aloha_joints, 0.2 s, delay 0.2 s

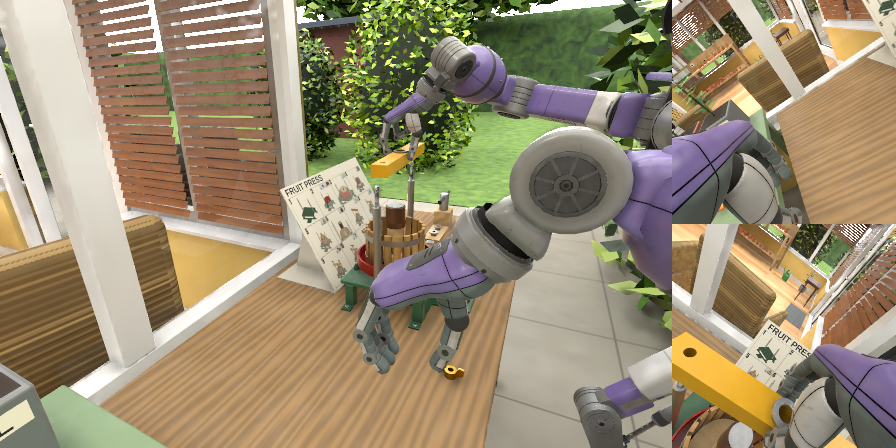R joints 128 40 -76 97 63 -95 66, 601 -167 352, -1 0 -100, 97 -25 -1, 29, tips 17 24 125, 24 68 125, 10 68 126, -10 43 56. L joints 105 79 -65 98 83 -64 9, 540 398 262, 0 0 -100, -98 18 0, 32, tips 15 -23 124, 21 -70 125, 4 -70 125, -13 -71 122. Torso joints 374. Base. Camera 533 717 529, 23 -90 -37, -97 -24 -4
[1.836, 1.380, -1.134, 1.718, 1.449, -1.110, 0.160, 0.34, 0.015, -0.023, 0.124, 0.021, -0.070, 0.125, 0.004, -0.070, 0.125, -0.013, -0.071, 0.122, 2.228, 0.706, -1.323, 1.691, 1.102, -1.650, 1.145, 0.30, 0.017, 0.024, 0.125, 0.024, 0.068, 0.125, 0.010, 0.068, 0.126, -0.010, 0.043, 0.056, 0.374, 0.000, 0.000, 0.000]

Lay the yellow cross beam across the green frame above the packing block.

[1.836, 1.383, -1.134, 1.719, 1.451, -1.109, 0.159, 0.34, 0.015, -0.023, 0.124, 0.021, -0.070, 0.125, 0.003, -0.070, 0.125, -0.012, -0.072, 0.122, 2.217, 0.678, -1.329, 1.659, 1.080, -1.632, 1.144, 0.15, 0.023, 0.069, 0.102, 0.021, 0.046, 0.117, 0.005, 0.043, 0.113, -0.010, 0.043, 0.056, 0.374, 0.000, 0.000, 0.000]
